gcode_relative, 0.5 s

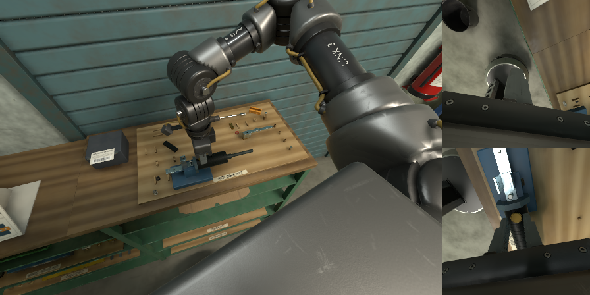R 444 -155 108, 0 0 -100, 97 -25 0, 24. L 428 358 192, 0 0 -100, 63 -78 0, 0. Base. Head -30 52. Camera 115 -37 593, 54 -31 -79, -50 -87 0

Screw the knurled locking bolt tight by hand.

T1 G91 G1 X0.5 Y-0.3 Z-0.4 A0.1 B0.2 C1.7 S0.2
T2 G91 G1 X0.0 Y0.0 Z0.0 A0.0 B0.0 C0.0 S0.4
